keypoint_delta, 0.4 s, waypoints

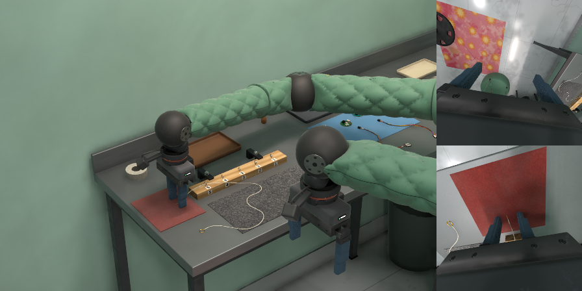R -131 1090 1514, 0 100 0, -58 0 81, 34. L 158 857 1025, 0 100 0, -58 0 82, 110. Camera 1105, -1 52 85, 100 2 0

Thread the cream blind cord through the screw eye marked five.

R501488501523500467478500533 L500500500
